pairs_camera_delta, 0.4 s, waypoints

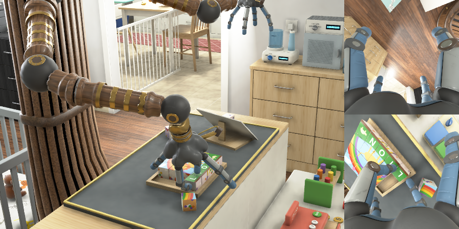R 64 195 1480, 19 74 64, -43 65 -63, 45, tips 0 -33 179, 133 0 168, 0 32 179, -137 0 165. L 403 -453 2464, 4 93 37, -39 36 -85, 195, tips 0 110 179, 110 0 179, 0 -110 179, -110 0 179. Base. Camera 801, -4 -93 -37

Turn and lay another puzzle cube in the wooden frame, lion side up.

R: position x=+3 y=-2 z=+5 rotation rx=+0.0 ry=+0.0 rz=-0.1 grip=+2 thumb thumb_x=+0 thumb_y=+0 thumb_z=+0 index index_x=+12 index_y=+0 index_z=-10 middle middle_x=+0 middle_y=+1 middle_z=+0 ring ring_x=-8 ring_y=+0 ring_z=-7 | L: position x=+0 y=+0 z=+0 rotation rx=+0.0 ry=+0.0 rz=+0.1 | base forward=+0 left=+0 turn_left=+0.0
